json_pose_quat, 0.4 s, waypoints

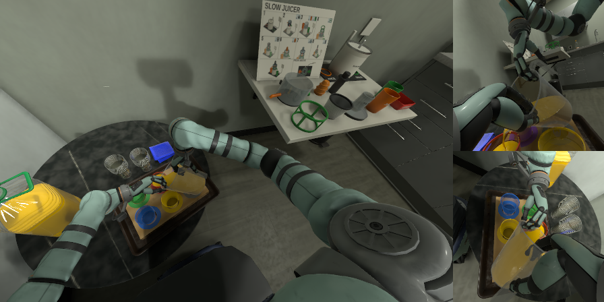R 493 -106 622, -37 -40 -84, 44 72 -54, 49, tips 13 9 105, 17 71 106, 3 71 106. L 497 -2 547, -27 -68 -68, -56 69 -47, 0, tips 13 -34 104, 17 -44 105, 4 -45 104. Base. Head -29 39. Camera 246 -41 1171, 42 -37 -83, -45 -88 17
{"right": {"position": [0.493, -0.106, 0.622], "rotation": [0.127, -0.277, -0.918, 0.254], "gripper": 0.049, "thumb": [0.013, 0.009, 0.105], "index": [0.017, 0.071, 0.106], "middle": [0.003, 0.071, 0.106]}, "left": {"position": [0.497, -0.002, 0.547], "rotation": [0.236, 0.227, -0.887, 0.326], "gripper": 0.000, "thumb": [0.013, -0.034, 0.104], "index": [0.017, -0.044, 0.105], "middle": [0.004, -0.045, 0.104]}, "base": [0.000, 0.000, 0.000], "head": [-0.498, 0.680]}

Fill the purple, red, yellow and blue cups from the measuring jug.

{"right": {"position": [0.491, -0.109, 0.626], "rotation": [0.121, -0.279, -0.926, 0.225], "gripper": 0.034, "thumb": [0.018, 0.042, 0.097], "index": [0.017, 0.061, 0.106], "middle": [0.004, 0.059, 0.103]}, "left": {"position": [0.494, -0.004, 0.552], "rotation": [0.221, 0.225, -0.896, 0.312], "thumb": [0.017, -0.060, 0.090], "index": [0.016, -0.026, 0.095], "middle": [0.004, -0.038, 0.101]}, "head": [-0.495, 0.681]}
